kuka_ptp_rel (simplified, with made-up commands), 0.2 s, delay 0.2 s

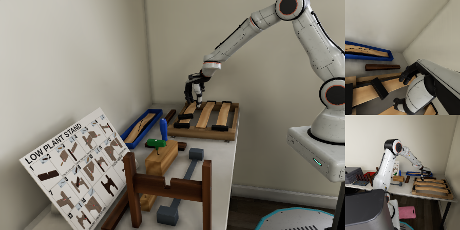R joints 46 27 103 -68 24 70, 492 -538 139, -1 -12 -99, 34 -93 10, 56, tips 22 28 177, 33 105 178, 9 106 178, -14 57 94, -31 56 85. Torso joints 473. Camera 761 832 614, -10 -93 -36, -99 12 -5

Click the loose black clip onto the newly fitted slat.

PTP_REL {A1 -3.63, A2 3.45, A3 -4.60, A4 -0.85, A5 9.57, A6 3.20}
